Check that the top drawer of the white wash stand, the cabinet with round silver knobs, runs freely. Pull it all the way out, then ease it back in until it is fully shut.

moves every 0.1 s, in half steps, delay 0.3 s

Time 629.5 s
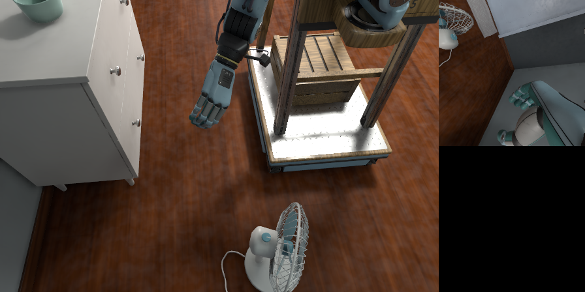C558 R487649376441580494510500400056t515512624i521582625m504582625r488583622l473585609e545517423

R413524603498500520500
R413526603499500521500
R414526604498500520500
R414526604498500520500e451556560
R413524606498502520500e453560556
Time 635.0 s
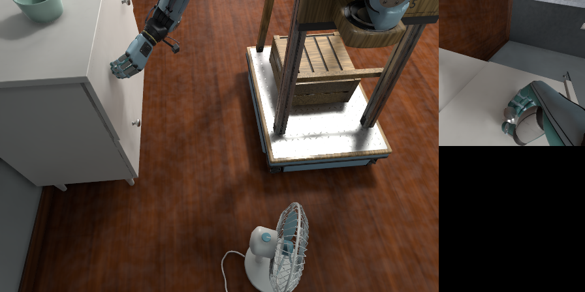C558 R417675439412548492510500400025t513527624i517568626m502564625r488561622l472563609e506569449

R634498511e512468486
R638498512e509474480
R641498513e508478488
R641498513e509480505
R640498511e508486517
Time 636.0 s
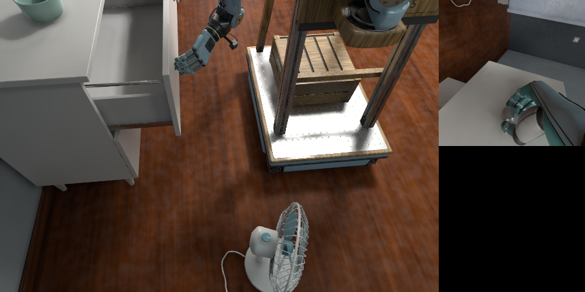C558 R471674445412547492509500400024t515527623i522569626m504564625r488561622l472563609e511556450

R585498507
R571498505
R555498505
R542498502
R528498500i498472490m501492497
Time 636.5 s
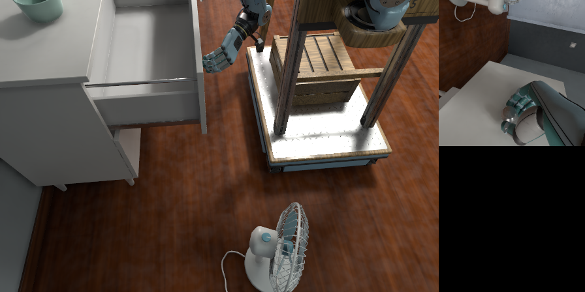C558 R492674447412547492509500400024t515527623i522569626m504563624r488561622l472563609e510559450

hold
hold
Ri501473490m501490495
hold
hold
R502498499
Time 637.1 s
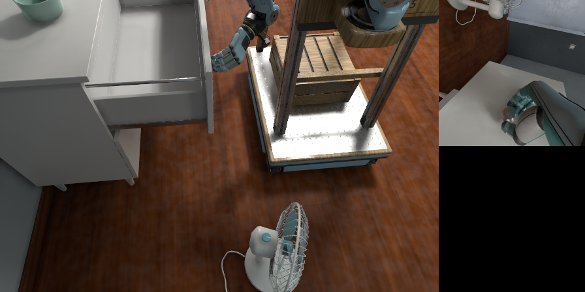C558 R497674447412547492510500400025t514527623i519569626m503564625r488561622l472563609e509561452

R485498497
R459498494
R434498491
R409500488
R396500488
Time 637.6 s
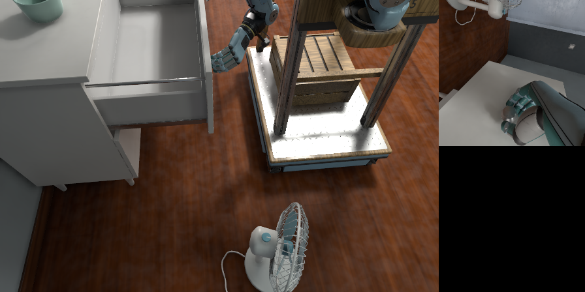C558 R497674447412547491510500400024t515527623i522568626m504563624r488561621l472563609e509561452

R392498487
R389498486
R390498488
R390498488t504540481m501493497e498504488
R392498487e497508493
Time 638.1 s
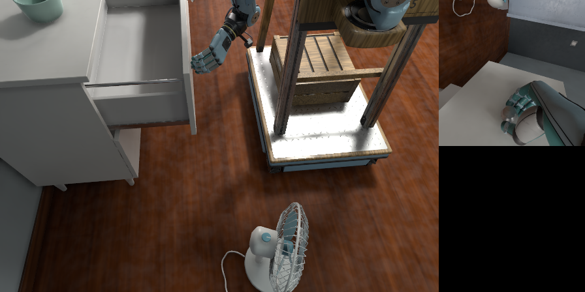C558 R479674446412547491510500400024t516527623i523568626m504563624r488561621l472563609e510558447

R392498487
R392500487
R392500487
R395500487
R398498487
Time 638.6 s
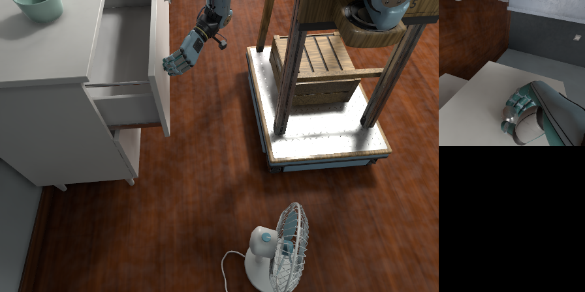C558 R456674443413548491510500400024t516527623i523568626m504563625r488561621l472563609e510558444

R406498488
R412498489
R420498490
R428500491
R440500492
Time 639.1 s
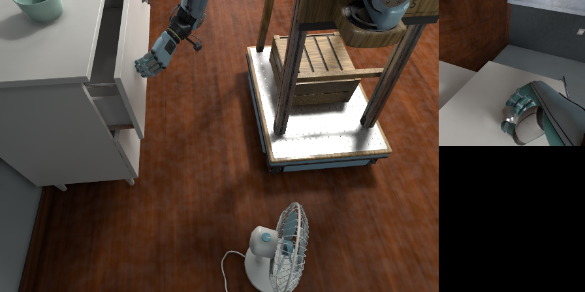C558 R434674441413548491510500400024t516527623i523568626m504563625r488561621l472563609e508564442

R448500493
R457498494
R462498494
R471500495
R481500495t502531489i498480494m500494498
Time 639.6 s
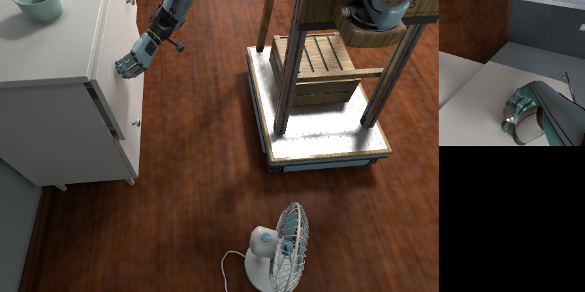C558 R419674440412548491510500400024t516527623i523568626m504563625r488561621l472563609e506570442

R490500498t501511497i499493498m500498499
Rt500499500i500501500m500501500
R490498498r500501500l500501500
Ri500501500m500501500r500503501l500502500
Rt500501500i500501500m500502500l500502500
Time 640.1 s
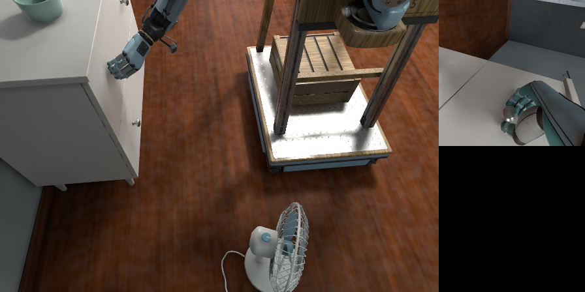C558 R414674439412548491510500400025t516526624i522569626m504563625r488560621l472563609e505572442

Rt500499499i500503500m500504500r500507502l500504500
Rt500495500i500506500m500507500r499513502l500508500
Ri499504499m500507500r499515502l500510500
R494498499500500500500t499498501i499501500m500504501r499519503l500507500
Rt500497501i499502500m500505501r499521503l500506500
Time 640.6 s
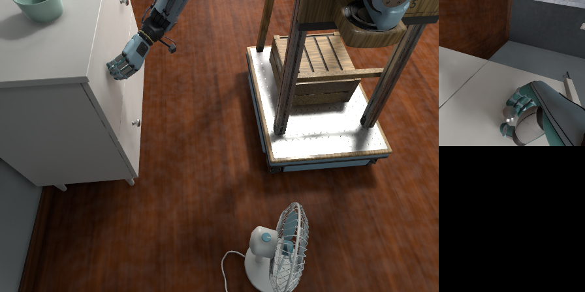C558 R413674439412547491510500401031t516523624i522571626m504566625r489559619l472566609e505573442

Rt500498500r498521503
Rm500503500r498520502
Rr497518502l501501500
Rr497516502
R496494498t500498501i500501500m500502500r497515502l500502500
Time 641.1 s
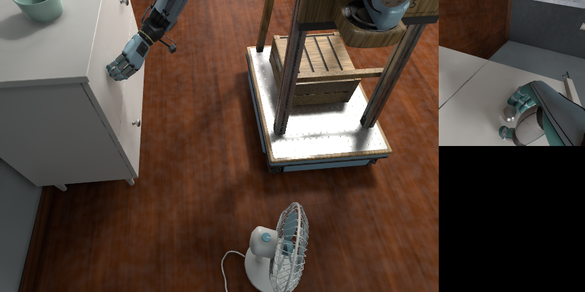C558 R413675439412547491511500401043t515518624i521576626m504575626r489572619l472578609e505573442

R503490497t500495501i500505500m500505500r497518501l500505500
R512482498t500493500i500507500m500508500r497520500l500505500
R527472502r497514500e512460498
R546462507r500498500l500503500e517446502
R560454508r502487501l500503500
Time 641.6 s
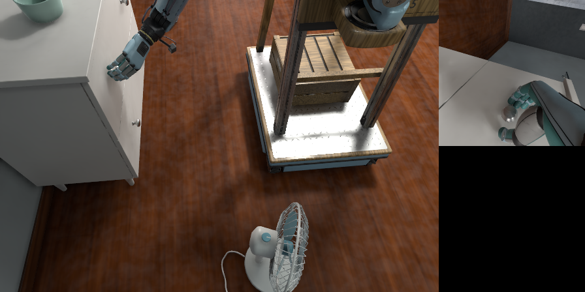C558 R414674439412547490511500401049t515515625i521578626m504578626r488588621l472581609e505573442

R566450509t500499500r502486501
R563450508
R556454506
R545464505
R532474502
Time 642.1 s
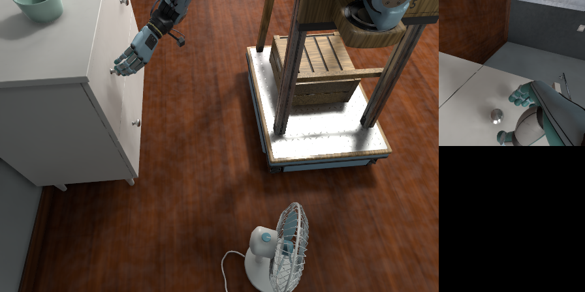C558 R423667440412547491510500401059t515510624i521584626m504584626r487589622l472587609e509561442

hold
hold
hold
R501498502
hold
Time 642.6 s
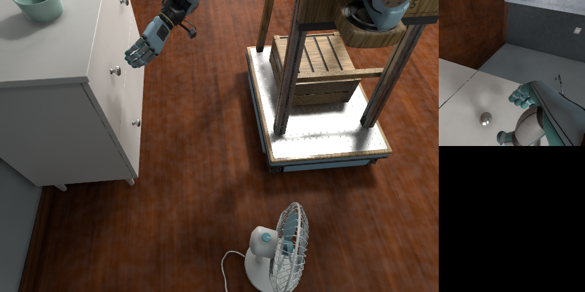C558 R432660440412547491510500401060t515509624i521584626m504584626r487586622l472587609e513552441

hold
hold
hold
hold
hold
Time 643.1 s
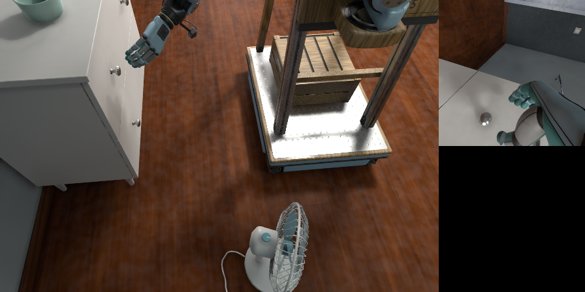C558 R432660441412547491510500401060t515509624i521584626m504584626r487586622l472587609e513552441

hold
hold
hold
hold
hold
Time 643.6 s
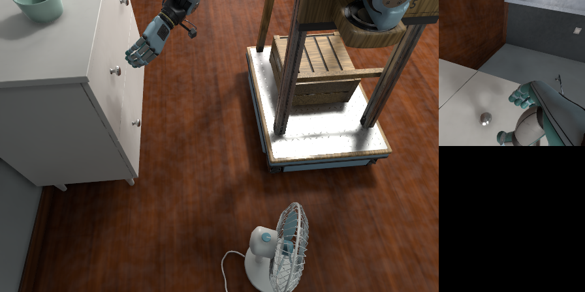C558 R432660441412547491510500401060t515509624i521584626m504584626r487586622l472587609e513552441

done
